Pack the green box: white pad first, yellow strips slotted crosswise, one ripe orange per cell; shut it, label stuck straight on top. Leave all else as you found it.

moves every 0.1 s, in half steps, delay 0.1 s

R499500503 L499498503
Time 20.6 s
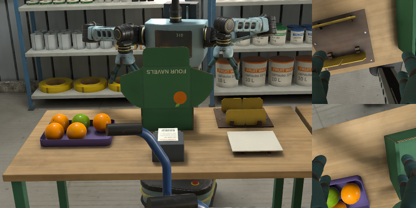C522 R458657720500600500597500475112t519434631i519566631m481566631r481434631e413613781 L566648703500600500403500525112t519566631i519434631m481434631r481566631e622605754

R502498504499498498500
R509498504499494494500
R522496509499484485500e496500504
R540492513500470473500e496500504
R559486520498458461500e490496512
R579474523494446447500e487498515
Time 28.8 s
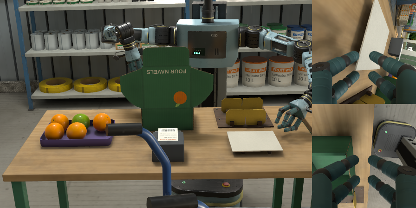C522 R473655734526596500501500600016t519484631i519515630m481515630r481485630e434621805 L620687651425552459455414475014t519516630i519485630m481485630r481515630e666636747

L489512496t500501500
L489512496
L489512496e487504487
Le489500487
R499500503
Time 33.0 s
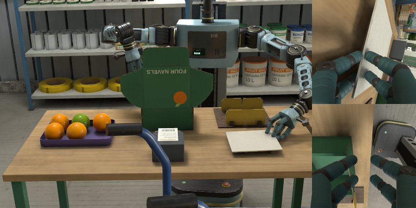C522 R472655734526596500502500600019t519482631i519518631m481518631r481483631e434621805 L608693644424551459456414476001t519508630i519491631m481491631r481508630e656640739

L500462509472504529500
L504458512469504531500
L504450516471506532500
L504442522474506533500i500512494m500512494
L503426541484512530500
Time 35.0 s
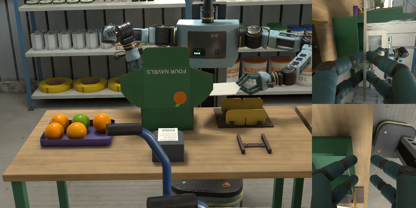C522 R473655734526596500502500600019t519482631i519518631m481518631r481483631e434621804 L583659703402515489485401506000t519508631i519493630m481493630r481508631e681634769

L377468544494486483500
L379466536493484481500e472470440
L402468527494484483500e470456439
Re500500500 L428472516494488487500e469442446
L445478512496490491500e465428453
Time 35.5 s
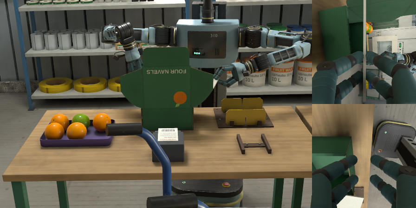C522 R472655734526596500502500600019t519482631i519518631m481518631r481483631e434621804 L559654710406527479471405507000t519508631i519493630m481493630r481508631e677630760

L451482509496490493500e454390452
L456482511498492492500e441358462
L458482510497492490500e426346472
L443478506496486484500e377310483
L420472502495476476500e318286506
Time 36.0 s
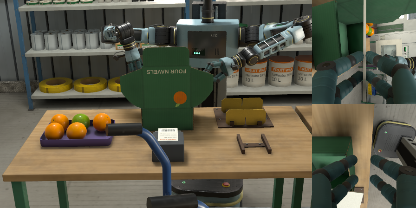C522 R472655734526596500502500600019t519482631i519518631m481518631r481483631e434621805 L548650712409531474466406507000t519508631i519493630m481493630r481508631e667608751

L401466498493470468500e269286543
L387462498490466467500e249320589
L408468503491474473500
L445482507
hold
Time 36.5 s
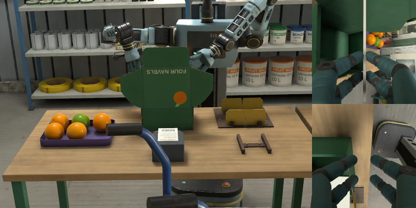C522 R472655735526596500501500600019t519482631i519518631m481518631r481483631e434621804 L528644711424547456446416504000t519508631i519493630m481493630r481508631e625569760

L499498503500498500500
hold
hold
L478518495500498491500
L460536487500498482500i500510496m500510496r500484491
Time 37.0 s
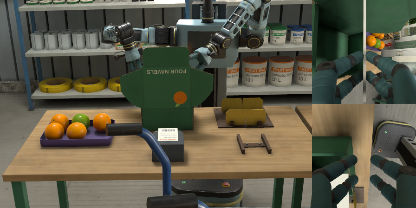C522 R472655734526596500501500600019t519482631i519518631m481518631r481483631e434621804 L527644711425548454445416503000t519508631i519493630m481493630r481508631e619566764

L451554487500498478500
L452560493500498478500
L457562499499498480500
L462562501498500483500
L470556504498500487500e437528491
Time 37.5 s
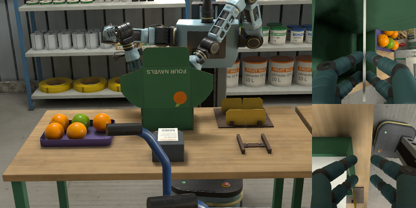C522 R472655734526596500502500600019t519482631i519518631m481518631r481483631e434621804 L517655709434558453433426502000t519508631i519493630m481493630r481508630e600568765

L477550503e456528484
L483542502500500496500e470526479
L487538502e476524478
L493524504e485516483
L497512504e493510490
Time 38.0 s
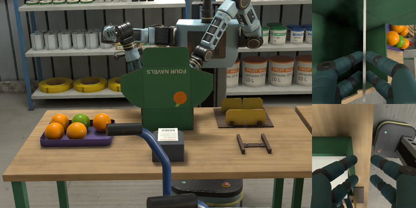C522 R472655734526596500502500600019t519482631i519518631m481518631r481483631e434621804 L512666709437562453429429502000t519508631i519493630m481493630r481508630e590574762

Le498504496
L503500501500500500500
L503498501
hold
Le506502490
Le521508474
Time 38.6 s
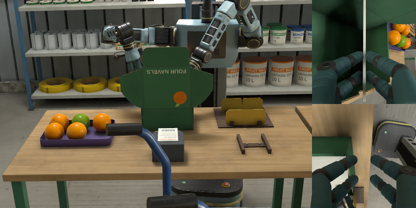C522 R472655734526596500502500600019t519482631i519518631m481518631r481483631e434621804 L512667709437562453429430502000t519508631i519493630m481493630r481508630e590575761

Le533512459
Le541518448
Le547524443
Le552534438
Le558544433
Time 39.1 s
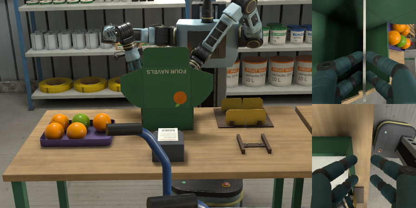C522 R472655734526596500502500600019t519482631i519518631m481518631r481483631e434621804 L511667709437562453429429502000t519508631i519493630m481493630r481508630e596577754

Lt500489494i500510496m500509496r500483490e563556429
Le565570425
Le567588424
L503498501e566604427
L506498499498500496500t500493497i500507498m500506498r500489495e554598442
